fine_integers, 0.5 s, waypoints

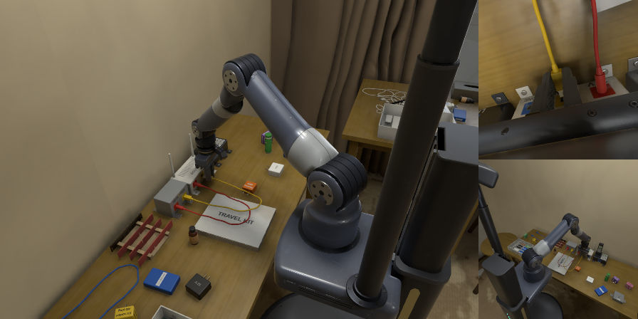R 555 -212 40, 0 0 -100, 0 100 0, 14. Base. Camera -10 667 894, 35 -72 -60, -91 -41 -4
55502,-21164,4038,31,-31375,-11,1375,0,0,0

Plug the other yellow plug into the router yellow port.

56201,-21221,3999,28,-31626,4,0,1,2,0
